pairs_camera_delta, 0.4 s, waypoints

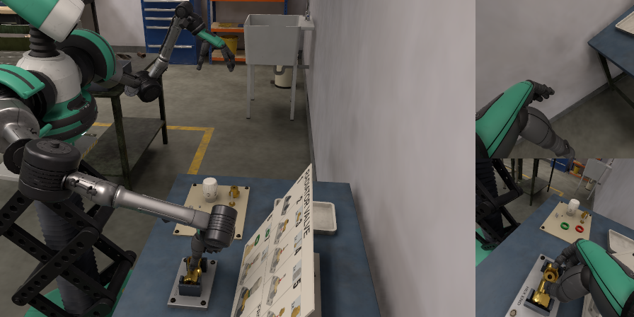R -99 231 945, -32 82 47, 7 -48 88, 14, tips 15 27 125, 15 67 125, 7 45 63, -10 43 56, -22 41 51. L -82 -329 1494, 0 88 48, -99 -5 10, 96, tips 15 12 123, 21 -106 124, 4 -106 125, -13 -107 122, -28 -104 102. Base. Camera 726, 0 -88 -48

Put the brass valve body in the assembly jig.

R: position x=+0 y=-1 z=+0 rotation rx=+0.0 ry=+0.0 rz=-0.1 grip=+8 thumb thumb_x=+0 thumb_y=-7 thumb_z=+0 index index_x=+0 index_y=+6 index_z=+0 middle middle_x=+0 middle_y=-1 middle_z=+2 ring ring_x=+0 ring_y=-1 ring_z=+1 little little_x=+0 little_y=-1 little_z=+1 | L: position x=+0 y=+0 z=+0 | base forward=+0 left=+0 turn_left=+0.0
